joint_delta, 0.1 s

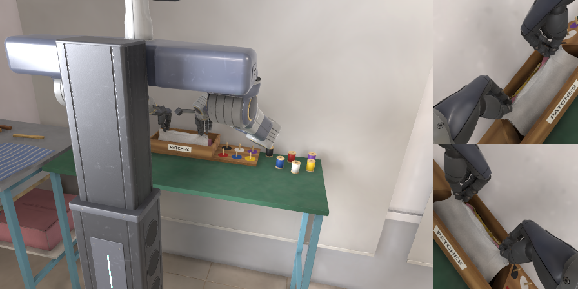R joints 10 60 -75 69 20 -54 43, 643 33 106, 25 0 -97, 91 36 23, 0, tips 13 40 124, 20 48 125, 4 49 125, -13 47 122, -28 49 109. L joints 5 31 1 81 17 -64 -28, 641 199 106, 25 0 -97, -92 33 -23, 0, tips 14 -37 125, 20 -50 125, 4 -47 126, -13 -47 122, -28 -49 109. Torso joints 597. Base. Camera -645 -347 631, 89 21 -40, 24 -97 4

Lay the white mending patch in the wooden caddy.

R483494504444478555502501t504520492i500489495m500496498r500500500l500500500 L499510500446509561480500t503476491i499512495m500505497r500500500l500500500 B500500500
